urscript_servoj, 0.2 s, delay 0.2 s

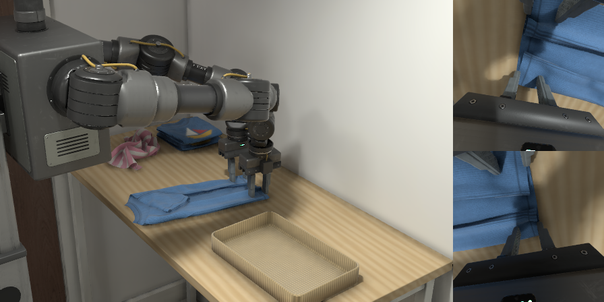R joints 79 4 -102 53 -70 0 58, 609 -90 21, 1 5 -100, 99 -13 0, 35. L joints 81 -14 -123 32 -63 22 46, 623 19 20, -1 -5 -100, -99 14 0, 34. Torso joints 793. Base. Camera -408 -1358 867, 53 74 -41, 81 -58 0
servoj([1.3715, 0.0658, -1.7863, 0.9174, -1.2243, 0.0034, 1.0040]) # right
rq_move(175) # right
servoj([1.4094, -0.2366, -2.1407, 0.5606, -1.0932, 0.3864, 0.7978]) # left
rq_move(176) # left
set_torso([0.793])
set_base([0.000, 0.000, 0.0000])

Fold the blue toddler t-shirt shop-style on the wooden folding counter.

servoj([1.3610, 0.0545, -1.7947, 0.8881, -1.2132, 0.0093, 0.9887]) # right
servoj([1.3930, -0.2554, -2.1713, 0.5153, -1.0809, 0.4148, 0.7886]) # left
set_base([0.000, 0.000, -0.0001])
